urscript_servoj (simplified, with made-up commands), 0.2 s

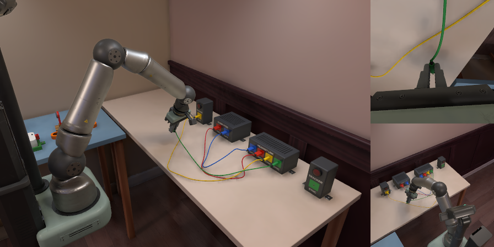R joints -9 27 -8 105 36 57 -122, 529 116 80, -4 44 -90, -98 -17 -4, 9. Torso joints 394. Camera -64 -844 698, 50 73 -46, 82 -57 -1
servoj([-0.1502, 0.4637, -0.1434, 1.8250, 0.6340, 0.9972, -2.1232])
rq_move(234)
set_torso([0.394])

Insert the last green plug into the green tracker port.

servoj([-0.0958, 0.4300, -0.1968, 1.8347, 0.6639, 0.9974, -2.1042])
rq_move(255)
